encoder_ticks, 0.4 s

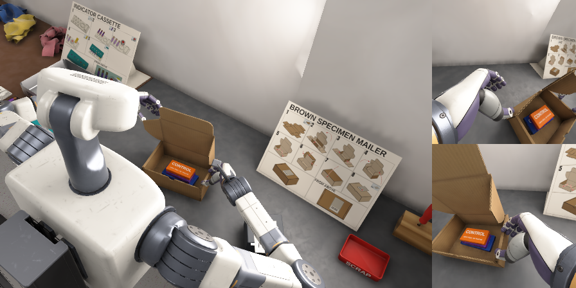R joints 40 40 -69 109 36 -37 81, 489 5 90, -12 69 -71, 99 11 -7, 44, tips 15 17 124, 20 76 126, 4 77 126, -12 77 122, -28 79 109. L joints 19 67 -29 97 108 -38 12, 542 298 169, -1 -74 -67, -100 2 -1, 57, tips 14 -11 124, 21 -84 125, 4 -84 125, -12 -84 122, -27 -85 109. Torso joints 768. Base. Camera -204 -427 1134, 59 35 -73, 57 -82 6
2503,2502,1262,3290,2460,1623,2967,44,15,17,124,20,76,126,4,77,126,-12,77,122,-28,79,109,2265,2812,1721,3157,3274,1621,2182,57,14,-11,124,21,-84,125,4,-84,125,-12,-84,122,-27,-85,109,768,0,0,2048

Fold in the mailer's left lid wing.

2497,2498,1258,3280,2451,1623,2965,43,7,19,124,20,77,125,5,77,126,-12,78,122,-28,80,109,2258,2857,1651,3284,3049,1754,2479,64,16,-5,124,21,-84,125,4,-85,125,-12,-84,122,-28,-87,109,767,0,0,2048
